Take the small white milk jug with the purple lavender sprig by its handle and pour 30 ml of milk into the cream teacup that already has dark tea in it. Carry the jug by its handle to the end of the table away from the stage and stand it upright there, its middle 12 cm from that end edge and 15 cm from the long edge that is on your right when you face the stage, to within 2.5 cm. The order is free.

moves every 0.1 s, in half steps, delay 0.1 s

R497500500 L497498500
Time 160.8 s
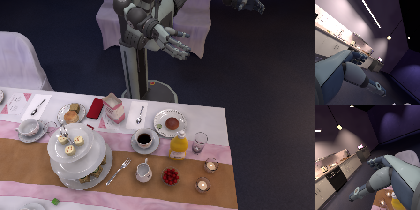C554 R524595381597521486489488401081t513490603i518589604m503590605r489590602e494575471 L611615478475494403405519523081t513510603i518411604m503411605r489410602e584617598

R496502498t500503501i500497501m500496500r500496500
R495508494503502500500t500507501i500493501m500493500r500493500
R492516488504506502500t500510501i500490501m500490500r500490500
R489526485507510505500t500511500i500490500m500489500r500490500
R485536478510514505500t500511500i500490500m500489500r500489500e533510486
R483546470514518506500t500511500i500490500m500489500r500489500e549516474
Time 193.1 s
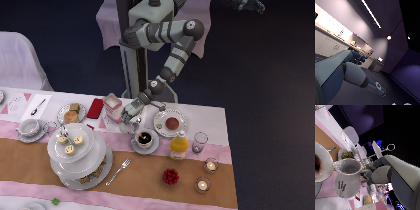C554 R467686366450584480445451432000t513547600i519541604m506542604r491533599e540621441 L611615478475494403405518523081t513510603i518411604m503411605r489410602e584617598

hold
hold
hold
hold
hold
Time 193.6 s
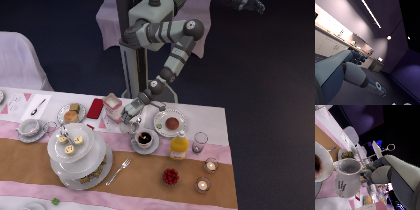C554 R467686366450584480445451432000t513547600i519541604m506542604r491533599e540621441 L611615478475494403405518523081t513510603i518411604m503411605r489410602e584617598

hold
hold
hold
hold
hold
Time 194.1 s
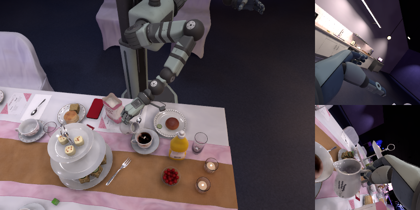C554 R467686366450584480445451432000t513547600i519541604m506542604r491533599e540621441 L611615478475494403405518523081t513510603i518411604m503411605r489410602e584617598

hold
hold
hold
hold
hold
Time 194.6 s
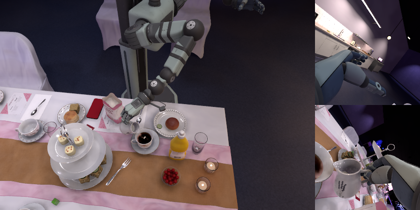C554 R467686366450584480445451432000t513547600i519541604m506542604r491533599e540621441 L611615478475494403405518523081t513510603i518411604m503411605r489410602e584617598

hold
hold
hold
R497496500500500497500
R494494503499500496500
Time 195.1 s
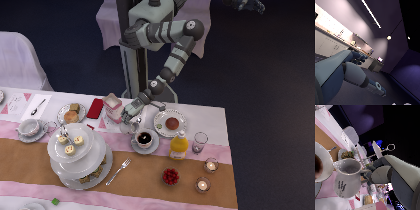C554 R467686366450584480445451432000t513547600i519541604m506542604r491533599e540621441 L611615478475494403405518523081t513510603i518411604m503411605r489410602e584617598

R491490505498500491500
R488484505495500488500
R484478506495498486500
R481476509492498483500e483466502
R480472510491500478500e477458502
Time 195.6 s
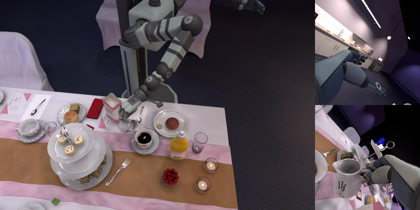C554 R465682367458588477441454433000t513547600i519541605m506542604r491533599e537615441 L611615478475494403405518523081t513510603i518411604m503411605r489410602e584617598

R480470510491500476500
R487468512491498476500
R498472513491496476500
R515476511492496477500
R529482511492494480500
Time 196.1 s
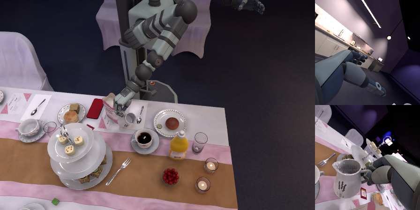C554 R463676370479593469433463435000t513547600i519541605m506542604r491533599e529602443 L611615478475494403405518523081t513510603i518411604m503411605r489410602e584617598

R548488510492492483500
R563494513495490483500e497480547
R574498513495490483500e485472549
R580500513495490486500e474466543
R586500511495490486500e470466536
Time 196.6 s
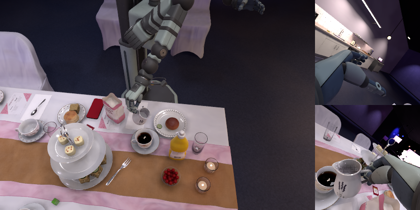C554 R479674373496593463433470432000t513547600i519541605m506542604r491533599e526594454 L611615478475494403405518523081t513510603i518411604m503411605r489410602e584617598

R587500509495488486500e469470526
R587502509495488486500e471474516
R586502511495490486500e470476506
R586502511496490484500e469480496
R586502511495488483500e479488492
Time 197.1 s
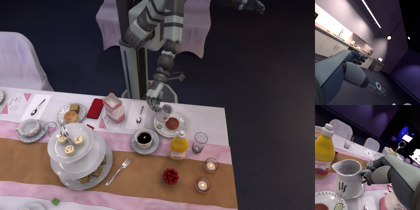C554 R503674375511590459437475427000t513547600i519541605m506542604r491533599e518587460 L611615478475494403405518523081t513510603i518411604m503411605r489410602e584617598

R586502511494488484500e489494491
R586500511495488486500e500500494
R586502511495488486500t498521485i497484492e502504487
R586502511495488486500e510508491
R583504511495490486500t497521485i497483491e516514494
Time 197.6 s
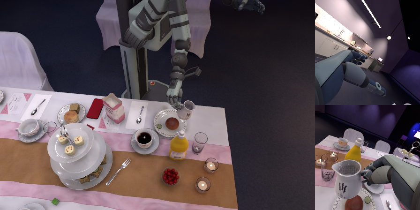C554 R527675378528586457442479421000t513547600i519542605m506542604r491533599e515585458 L611615478475494403405518523081t513510603i518411604m503411605r489410602e584617598

R579506509495490486500e518514487
R570512509496490487500e519518482
R561520507496492490500e529524487
R549530506498494491500e532530482
R541536506499496493500t497520485e530532470
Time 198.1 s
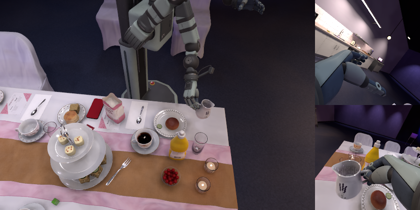C554 R547679381540581456446482418000t513547600i519541605m506542604r491533599e521589455 L611615478475494403405518523081t513510603i518411604m503411605r489410602e584617598

R530542503499498496500e531536472
R518548502
R510548502499498499500
R507542502t496520486
R503534500
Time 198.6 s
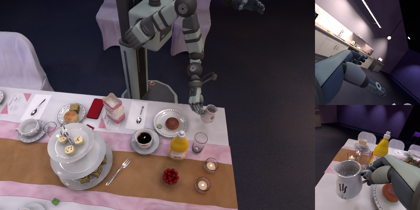C554 R554691381543579457448483417000t513547599i519541605m506542604r491533599e529598450 L611615478475494403405518523081t513510603i518411604m503411605r489410602e584617598

R503526500
R500518500
R500512500
hold
R497500500
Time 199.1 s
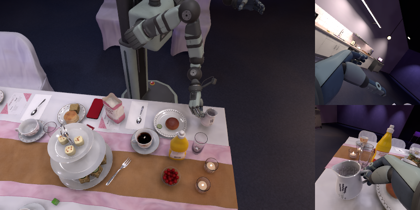C554 R555696381543579457448483416000t513547600i519541605m506542604r491533599e533604449 L611615478475494403405518523081t513510603i518411604m503411605r489410602e584617598

Rt496520486
hold
Ri497482490
hold
hold
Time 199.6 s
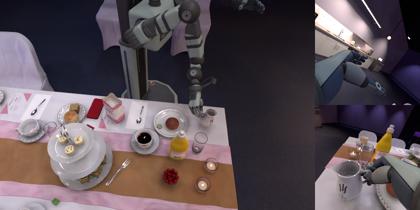C554 R555696381543579457448483416000t513547600i519541605m506542604r491533599e533604449 L611615478475494403405518523081t513510603i518411604m503411605r489410602e584617598

R496498498
hold
R497498500t495519486
hold
hold
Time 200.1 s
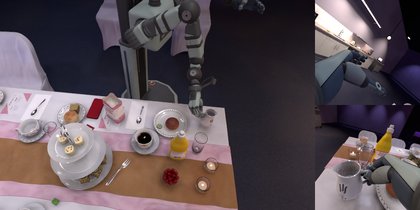C554 R555696381543579457448483416000t513547600i519541605m506542604r491533599e533604448 L611615478475494403405518523081t513510603i518411604m503411605r489410602e584617598

R499502499500500497500t495519487
R497506497502500496500
R493512495502500493500
R492518494502500490500
R492524494502500487500
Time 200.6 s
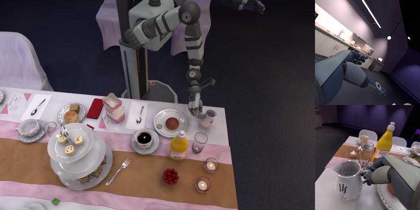C554 R554698381546578457447485416000t513546600i519541605m506542603r491533599e533605447 L611615478475494403405518523081t513510603i518411604m503411605r489410602e584617598

R492524494502500487500
R492522494500500489500
R493520495
R496516498499500496500
R497510500
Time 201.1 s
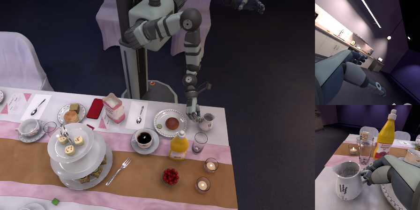C554 R553704379552574458446490416000t513546600i519541605m506542603r491533599e535610443 L611615478475494403405518523081t513510603i518411604m503411605r489410602e584617598

R497506500
R497504500t494519487
R499504501
hold
hold
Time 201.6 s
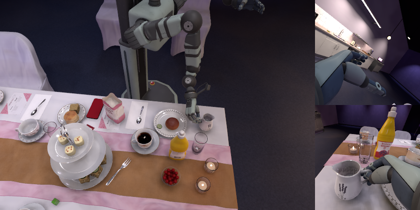C554 R553706379553573458446490416000t513546600i519541605m506542603r491533599e536612442 L611615478475494403405518523081t513510603i518411604m503411605r489410602e584617598

hold
Rt489491502i501507501m498508500r500507501
Rt487485504i500507501
R499500499t486478505i500507501m499508500r500507501
Rt490489503i500508501m500510501r500507500
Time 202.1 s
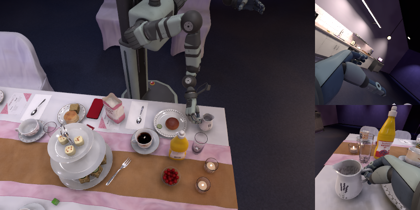C554 R554706379553574458446491416000t511546600i519544605m504546603r491537599e536612442 L611615478475494403405518523081t513510603i518411604m503411605r489410602e584617598

Rt492495501i501510502m500510502r500507500
Rt498504498i501510501m500510501r499507500
Ri502512501m499510500r499504499
Ri501510500m499511500r499498497
Rt500499500i499507499r500495498
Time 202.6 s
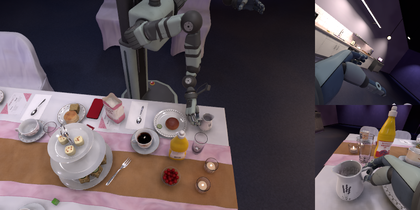C554 R554706379553574458446491416008t503541601i520560607m503562605r490545598e536612442 L611615478475494403405518523081t513510603i518411604m503411605r489410602e584617598

Ri499504500m500503501r501495499
Rt500498500i499502500r501496500
Rt500498501i499501500
Rt500497501m500499500r500499500
R496500501i499501499
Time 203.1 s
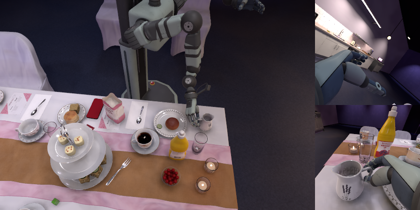C554 R554706379553574458446491416015t503539602i519565606m503567606r491538596e536612442 L611615478475494403405518523081t513510603i518411604m503411605r489410602e584617598

R493500504
R490498507
R487496507
R483494505
R479488503
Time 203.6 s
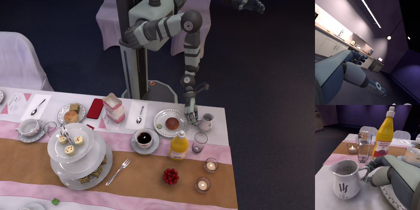C554 R551706380553574458446491416017t503537602i518566605m503567605r491538596e536612443 L611615478475494403405518523081t513510603i518411604m503411605r489410602e584617598

R476478500
R476466498
R478448496
R480432496
R483420499
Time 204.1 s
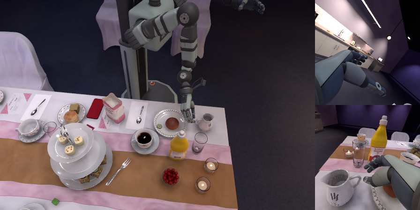C554 R546696380553574458446491416017t503537602i518566605m503567605r491538596e531604443 L611615478475494403405518523081t513510603i518411604m503411605r489410602e584617598

R486418499
R489434500
R490458498
R496480498
R499494499
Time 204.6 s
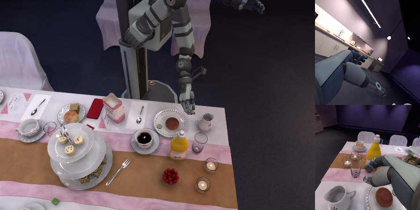C554 R543680380553574458446491416017t503537602i518566605m503567605r491538596e518589447 L611615478475494403405518523081t513510603i518411604m503411605r489410602e584617598

hold
hold
R497494500t508487502i499491500m500491500r499515505
R497488500t510480502i499495500m500494500r499520506
R497480500t508479502i499500500m501500500r499522504
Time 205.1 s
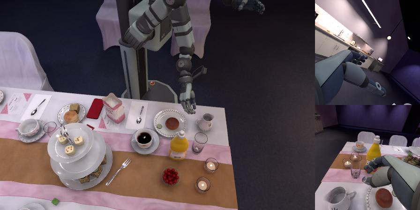C554 R544679380553574458446491416019t507531604i518562605m503562606r490546599e517588448 L611615478475494403405518523081t513510603i518411604m503411605r489410602e584617598

R497474500t503483500i500507500m500507500r500518501
R497470500t501487500i500510500m500510500r500514500
R497470500t500491500m500508500r500510500
R499478501t500495500
R499484501
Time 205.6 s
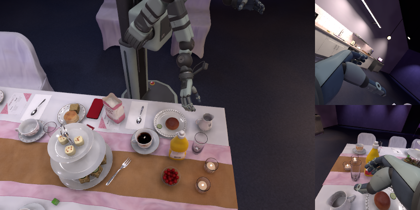C554 R543673380553574458446491416050t512508605i517571605m503571606r489571602e512584450 L611615478475494403405518523081t513510603i518411604m503411605r489410602e584617598

hold
hold
hold
hold
hold
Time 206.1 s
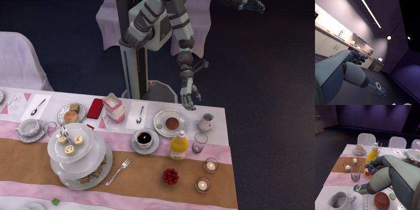C554 R544671380553574458446491416052t512507605i517571605m503572606r489572602e510583451 L611615478475494403405518523081t513510603i518411604m503411605r489410602e584617598

hold
hold
hold
hold
hold
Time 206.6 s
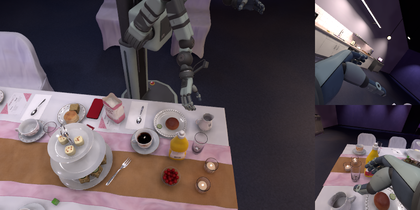C554 R544672380553574458446491416052t512507605i517571605m503572606r489572602e510583451 L611615478475494403405518523081t513510603i518411604m503411605r489410602e584617598

hold
hold
hold
hold
hold
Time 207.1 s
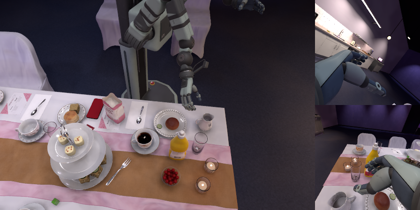C554 R544672380553574458446491416052t512507605i517571605m503572606r489572602e510583451 L611615478475494403405518523081t513510603i518411604m503411605r489410602e584617598

done
